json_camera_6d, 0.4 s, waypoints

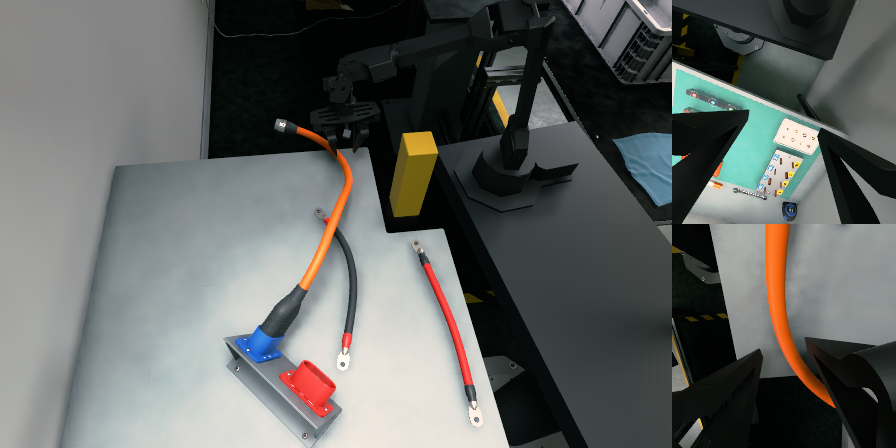R 20 -175 1042, -1 64 76, -96 21 -19, 41. L 418 517 313, -2 56 83, 28 80 -53, 66. Camera 835, 2 -55 -84
{"right": {"position": [0.020, -0.175, 1.042], "rotation": [0.286, 0.735, -0.615, -0.958, 0.211, -0.193], "gripper": 0.041}, "left": {"position": [0.418, 0.517, 0.313], "rotation": [0.961, -0.219, 0.171, 0.277, 0.801, -0.530], "gripper": 0.066}}

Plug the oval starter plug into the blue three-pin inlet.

{"right": {"position": [0.021, -0.148, 1.071], "rotation": [0.271, 0.675, -0.686, -0.963, 0.200, -0.183], "gripper": 0.041}, "left": {"position": [0.418, 0.517, 0.313], "rotation": [0.961, -0.219, 0.172, 0.277, 0.801, -0.530], "gripper": 0.066}}
